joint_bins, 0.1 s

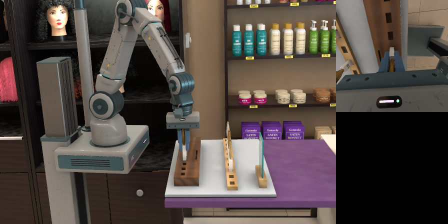R joints 6 17 -28 123 11 42 -137, 403 -201 93, 0 0 -100, -99 -10 0, 11. Torso joints 545. Base. Camera 659 -1633 632, -20 94 -27, 98 20 -5

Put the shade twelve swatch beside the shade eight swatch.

129 130 129 129 129 125 127 1 128 128 128 128
